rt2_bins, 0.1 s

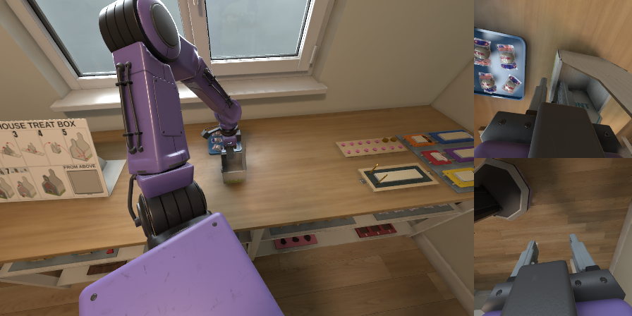R 390 -286 218, 0 0 -100, 94 -34 0, 60. L 337 511 71, 0 0 -100, -41 -91 0, 24. Base. Head 58 49. Camera 92 67 622, 35 56 -75, 84 -54 0

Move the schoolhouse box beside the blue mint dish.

0 128 128 128 128 128 128 93 128 128 131 128 128 128 232 128 128 128 128 128
